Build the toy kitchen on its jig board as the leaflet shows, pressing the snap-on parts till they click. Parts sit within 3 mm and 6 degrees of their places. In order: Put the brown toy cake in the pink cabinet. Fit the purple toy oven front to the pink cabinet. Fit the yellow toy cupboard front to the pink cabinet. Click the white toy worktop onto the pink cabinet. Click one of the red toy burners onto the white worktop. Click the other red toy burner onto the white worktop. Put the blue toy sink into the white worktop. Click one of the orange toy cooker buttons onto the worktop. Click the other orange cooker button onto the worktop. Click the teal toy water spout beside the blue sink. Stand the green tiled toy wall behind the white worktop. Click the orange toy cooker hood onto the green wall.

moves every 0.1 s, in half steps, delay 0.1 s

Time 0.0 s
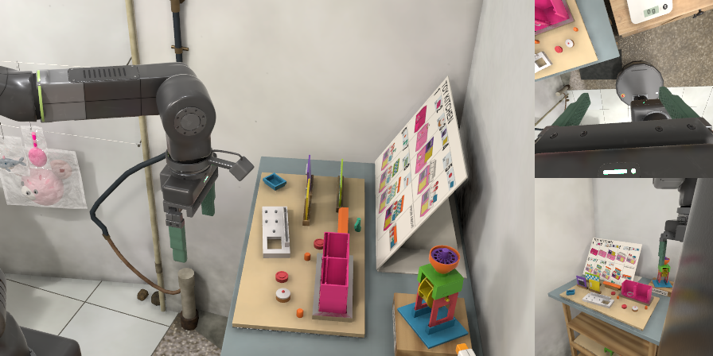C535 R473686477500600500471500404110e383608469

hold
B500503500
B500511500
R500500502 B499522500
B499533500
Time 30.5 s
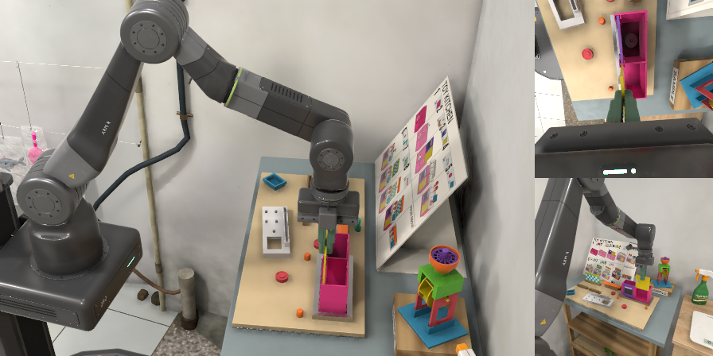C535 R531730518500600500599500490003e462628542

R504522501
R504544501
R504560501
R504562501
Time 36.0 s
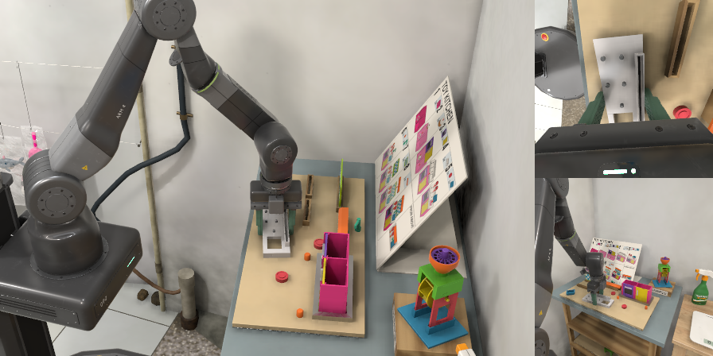C535 R507763571500600500600500502058e462630569

R502504502500500500490
hold
hold
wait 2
R504484501
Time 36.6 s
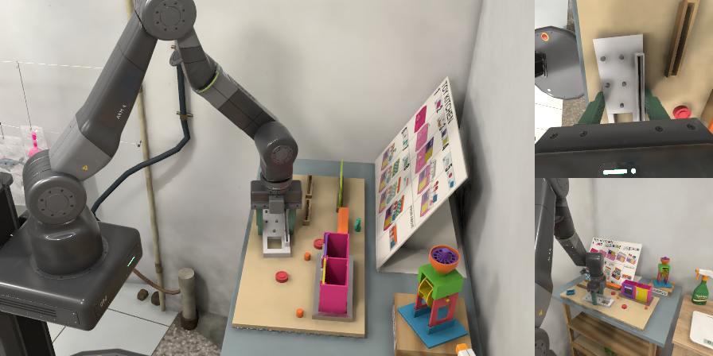C535 R507763571500600500600500502058e462630570

R504460501
R504436499
R507424494
R521424477500502500500
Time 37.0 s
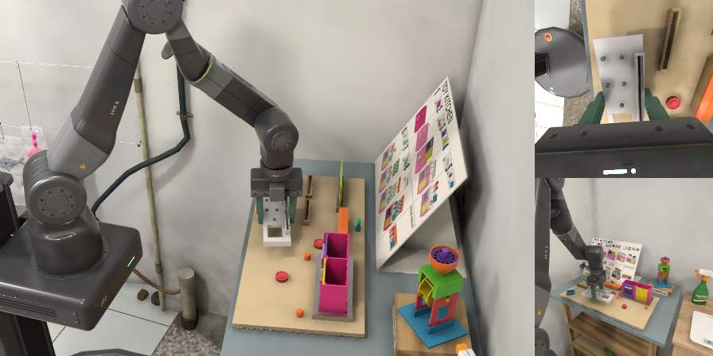C535 R507752571500600500600500502058e456626568

R537434455500504500500
R549460435498506502500
R556482423498506500500
R560494421500506500500
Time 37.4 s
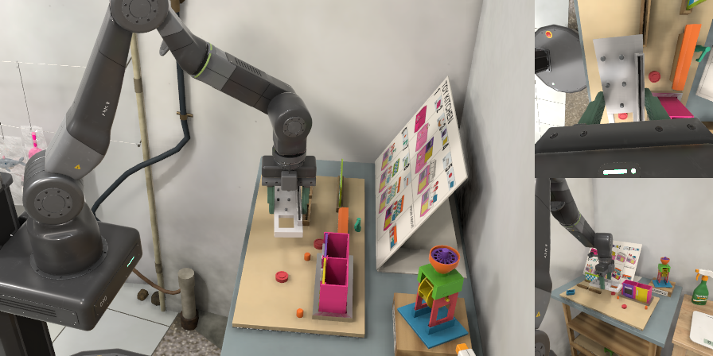C535 R515740560500600500600500499058e452622561

R559496419500508500500
R561496418498508500500
R560496421498506500500
R557498425500506500500
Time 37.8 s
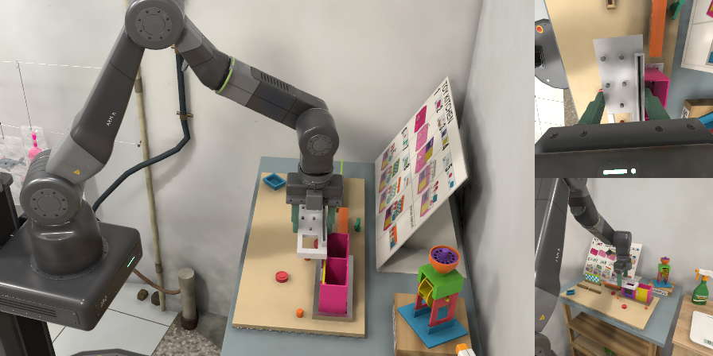C535 R527739542500600500600500494058e460627553

R550502433500506498500
R540508450
R528510469498502500500
R515508486
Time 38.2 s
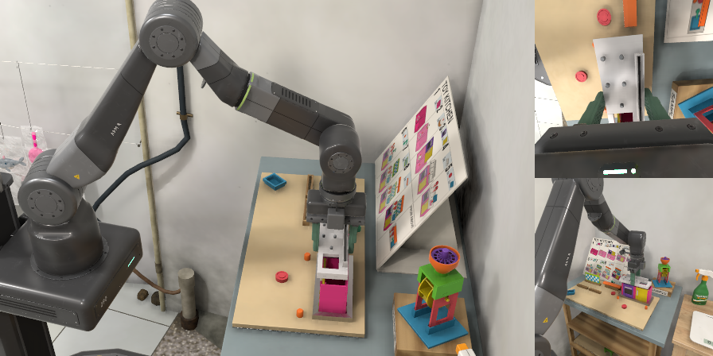C535 R536739529500600500600500491058e468632546

R507506496
hold
R504502501
R504502501
R504506501
R504512501
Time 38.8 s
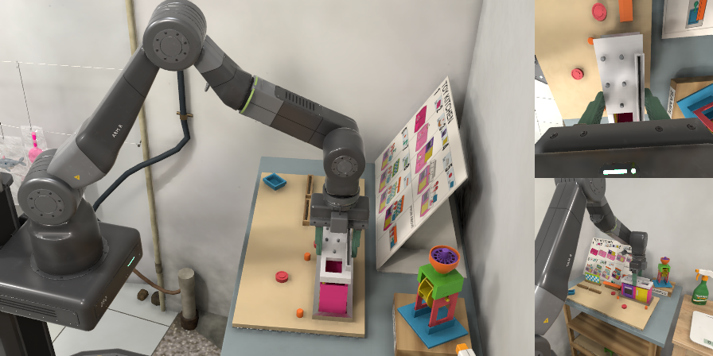C535 R537740527500600500600500490058e469633545

R504514501500500498500
R504514501
R504512501
R504514501
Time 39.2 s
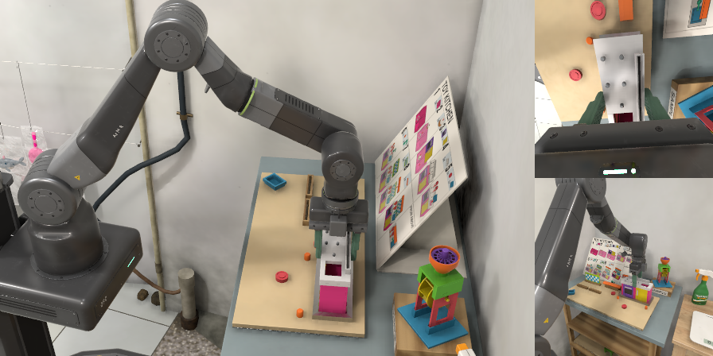C535 R537742527501600500600499490058e470634545

R504514501
R504514501
R504518501
hold
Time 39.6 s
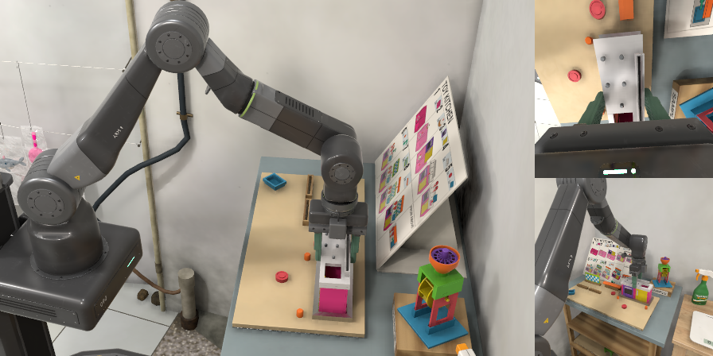C535 R537743527501600500600499490058e470634545

hold
R504510501
R504504501500500500511
R504502501
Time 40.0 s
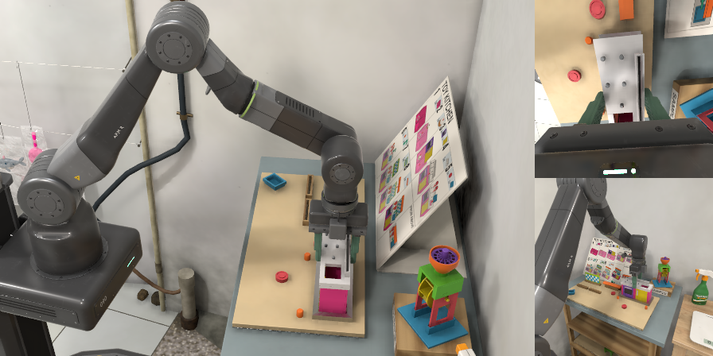C535 R537743527501600500600499490058e471635545

hold
hold
hold
hold
R506480501
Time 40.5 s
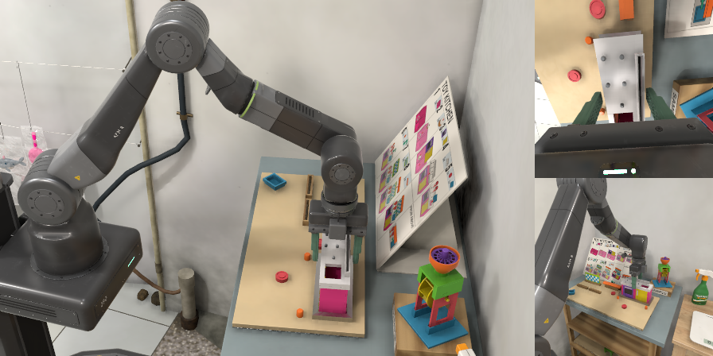C535 R537743527501600500600499490069e470634545

R504454501
R502428502500504500500
R501418504500508500470
R493442506500518502500
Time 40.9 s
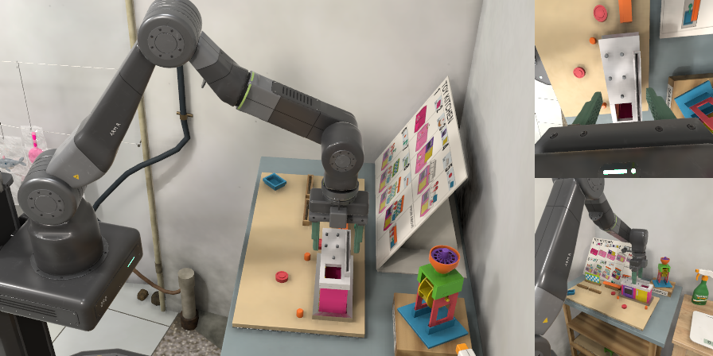C535 R537734527501600500599499489069e466631545

R485478507500530502500
R481506506500536502500
R481514506500538500500
R481518508500538500500
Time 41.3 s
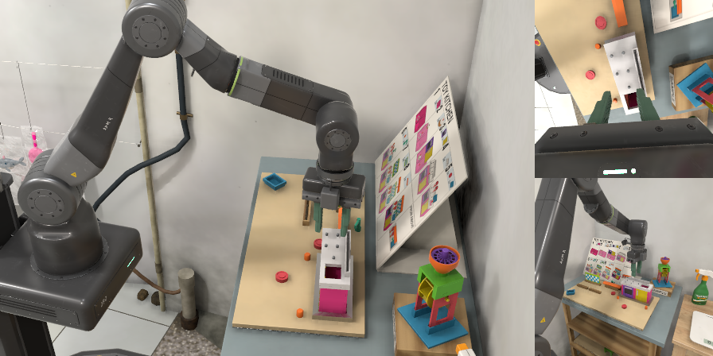C535 R533726528501600500595499470039e461627546

R479518509500538502500
R481518508500536502500
R481518506500536500500
R479518507498538500500
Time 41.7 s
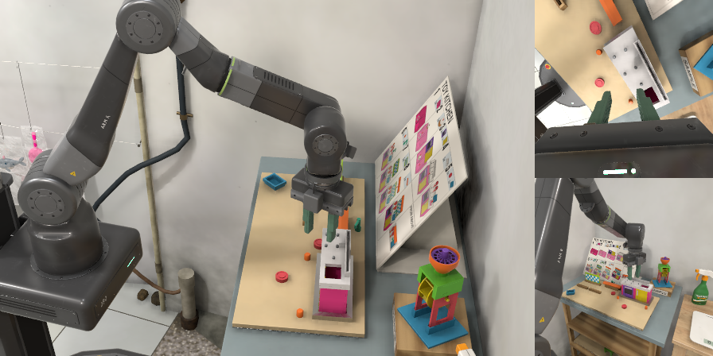C535 R528730530500600500583500444039e458625547

R479516509500538500500
R481518508500536500500
R481518508500536502500
R481518508500536502500
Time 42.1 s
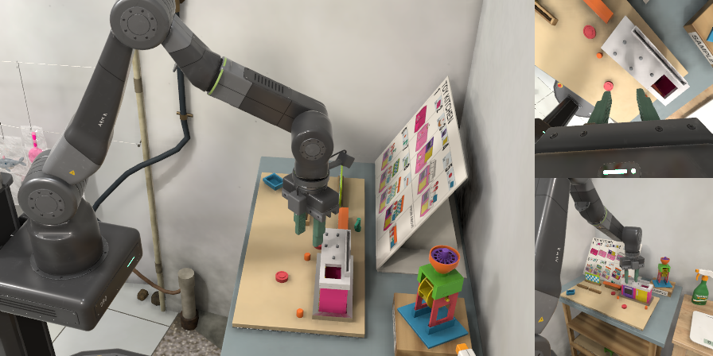C535 R522733531501600500564499423039e456624547

R479516509500538500500
R479516509500538500500
R481518508500536500500
R481520506500536502500
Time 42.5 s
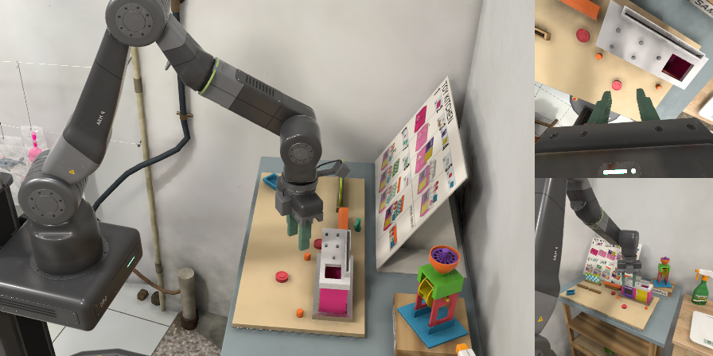C535 R517737533501600500540500408039e454623548

R479520507500536502500
R481530508500536500500
R483546508500534500500
R491568504500522500500
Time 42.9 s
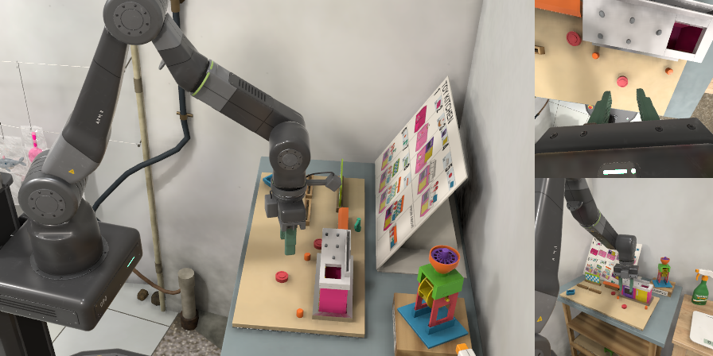C535 R512741534500600500513500401039e453622549

R498580502
R502568502
R502546502500500500500
R502524502
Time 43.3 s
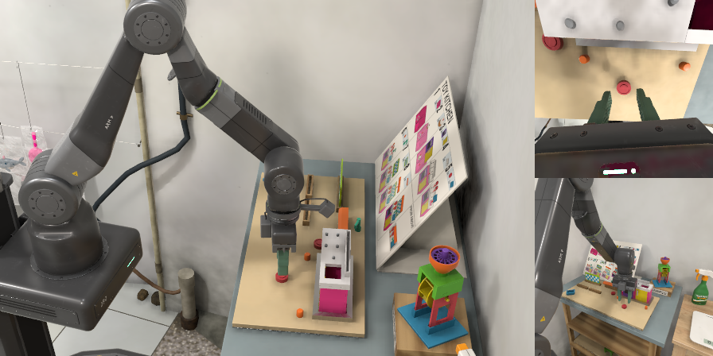C535 R510756534500600500503500400039e462628549

hold
hold
hold
R506514501
R506524501
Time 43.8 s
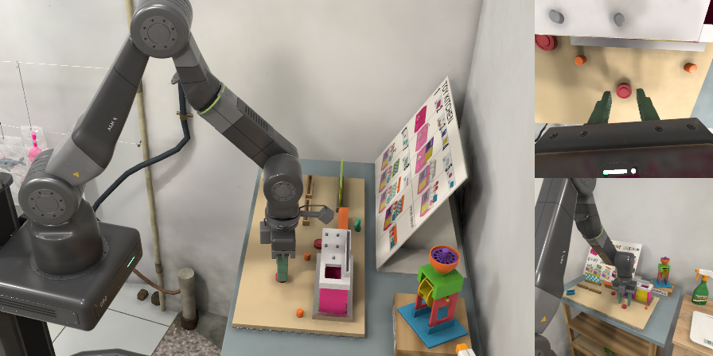C535 R510759534500600500503500400039e464629549

R504524501
R502518502
R504512501
R504506501
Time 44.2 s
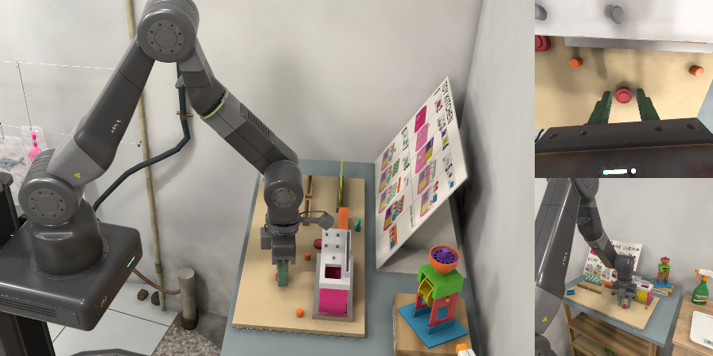C535 R510763534500600500503500400039e466631549

hold
R504502501500500500461
hold
hold
hold
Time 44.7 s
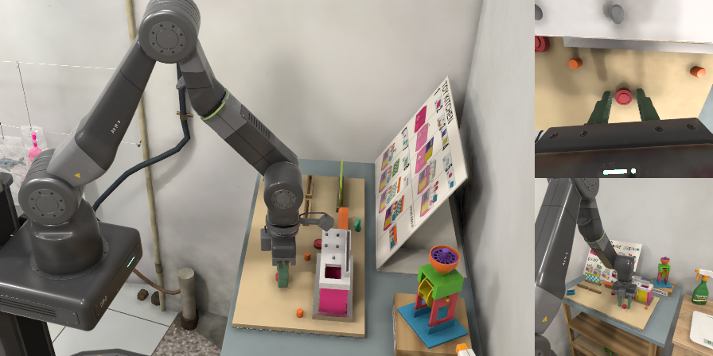C535 R510763534501600500503500400039e467631549

hold
hold
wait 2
R502484502
R502462502
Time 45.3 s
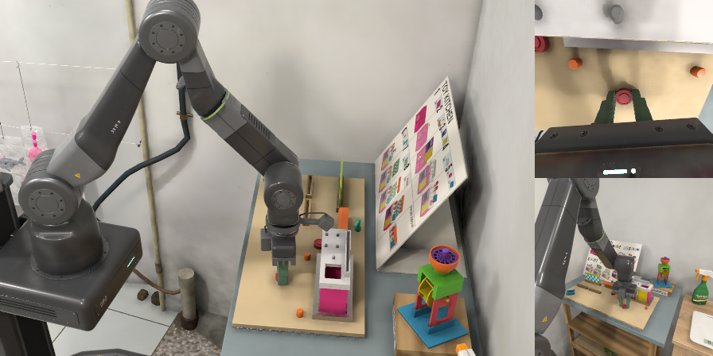C535 R510763534500600500503500400026e467631549

R504438501
R506424501
R515414501
R527414500
